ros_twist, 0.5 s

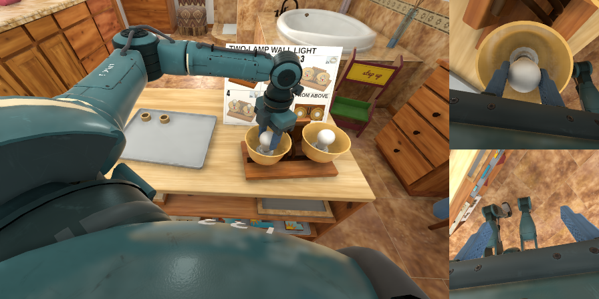R 340 -180 284, 0 0 -100, 0 -100 0, 110. L 463 173 125, 0 0 -100, -43 -90 0, 45. Base. Head 38 49. Camera 91 48 508, 52 40 -75, 61 -79 0

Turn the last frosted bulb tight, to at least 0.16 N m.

right_twist: {linear: {x: 0.000, y: 0.000, z: 0.000}, angular: {x: 0.00, y: 0.00, z: 0.00}}
right_gripper: {position: 0.110}
left_twist: {linear: {x: 0.002, y: 0.000, z: -0.001}, angular: {x: 0.00, y: 0.01, z: -1.95}}
left_gripper: {position: 0.042}
cmd_vel: {linear: {x: 0.000, y: 0.000}, angular: {z: 0.000}}
head: {pan: 0.00, tilt: 0.00}
